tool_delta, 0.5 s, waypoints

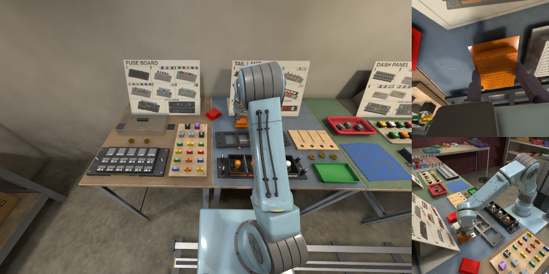R 173 534 600, -1 100 0, 100 1 -2, 53. Base. Camera 575, 0 76 66, 100 0 0

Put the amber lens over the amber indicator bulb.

R447489423500500500490 B500500500
